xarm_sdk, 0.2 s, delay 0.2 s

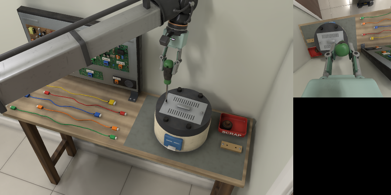R 717 -501 318, -33 3 -94, 7 100 1, 32. Base. Camera -15 -709 986, 63 25 -73, 37 -93 0
arm.set_servo_cartesian([716.7, -501.2, 318.1, 179.6, -19.4, 175.9])
arm.set_gripper_position(286)
base.move(0.0, 0.0, 0.0)

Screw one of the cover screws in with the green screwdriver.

arm.set_servo_cartesian([714.2, -498.3, 323.6, 179.5, -19.5, 230.3])
arm.set_gripper_position(0)
base.move(-0.2, -0.1, 0.0)
